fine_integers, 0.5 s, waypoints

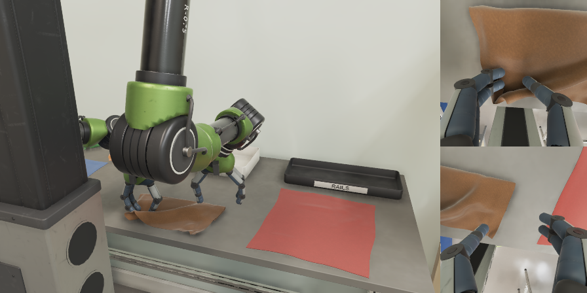R 321 -185 87, 17 -1 -99, 30 -95 6, 85, tips 0 -52 146, 12 50 147, -12 50 147. L 302 39 18, 0 0 -100, -1 -100 0, 29, tips 0 24 146, 12 -23 146, -12 -23 147. Base. Camera -478 -460 566, 88 30 -37, 32 -95 0
32122,-18471,8746,30609,4743,2530,8478,0,-5168,14588,1151,5019,14655,-1152,5021,14684,30238,3852,1762,-31381,116,10,2943,0,2383,14576,1151,-2268,14637,-1152,-2273,14672,0,0,0

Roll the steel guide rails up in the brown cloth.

32117,-18461,8750,30610,4743,2525,8542,0,-5197,14585,1151,5059,14652,-1151,5060,14682,28871,4569,1734,-31383,119,17,2983,0,2406,14582,1151,-2267,14666,-1151,-2335,14644,0,5,-1
